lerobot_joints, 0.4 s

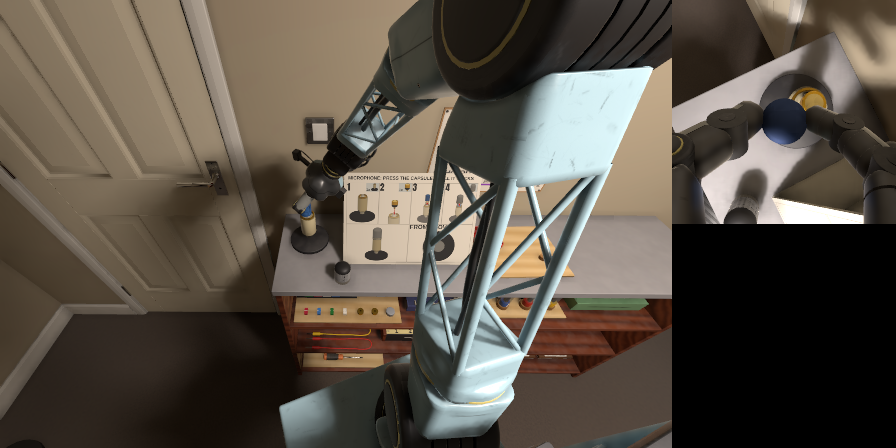R joints 17 9 12 127 46 27 5, 646 44 1061, 42 32 -85, 65 -76 4, 29, tips 0 -27 175, 30 95 176, 0 25 178, -30 95 176. Torso joints 471. Camera 16 176 1623, 65 -24 -72, -34 -94 0
{"j1.pos": 16.8, "j2.pos": 9.1, "j3.pos": 12.1, "j4.pos": 127.0, "j5.pos": 46.4, "j6.pos": 26.9, "j7.pos": 4.9, "grip.pos": 19, "thumb_x.pos": 0.0, "thumb_y.pos": -27.1, "thumb_z.pos": 175.4, "index_x.pos": 30.3, "index_y.pos": 94.7, "index_z.pos": 176.3, "middle_x.pos": 0.0, "middle_y.pos": 25.0, "middle_z.pos": 177.6, "ring_x.pos": -30.3, "ring_y.pos": 94.8, "ring_z.pos": 176.5, "t1.pos": 470.6}

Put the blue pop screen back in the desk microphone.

{"j1.pos": 16.5, "j2.pos": 12.1, "j3.pos": 11.3, "j4.pos": 123.2, "j5.pos": 44.6, "j6.pos": 27.6, "j7.pos": 6.1, "grip.pos": 9, "thumb_x.pos": 0.0, "thumb_y.pos": -14.7, "thumb_z.pos": 171.4, "index_x.pos": 30.3, "index_y.pos": 95.0, "index_z.pos": 176.4, "middle_x.pos": 0.0, "middle_y.pos": 8.0, "middle_z.pos": 171.6, "ring_x.pos": -30.3, "ring_y.pos": 95.0, "ring_z.pos": 176.4, "t1.pos": 470.6}
